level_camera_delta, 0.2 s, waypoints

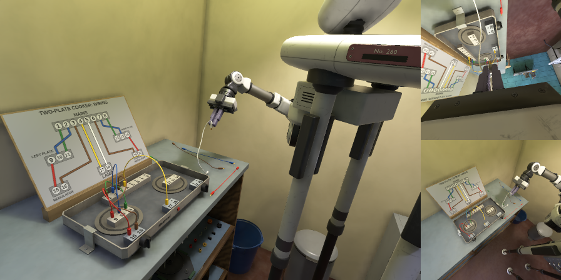R 35 274 929, -35 71 -61, 87 0 -49, 7. Base. Camera 539, 3 35 94, 100 -9 0

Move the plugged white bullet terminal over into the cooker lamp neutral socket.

R477531456500498500493 B500500500
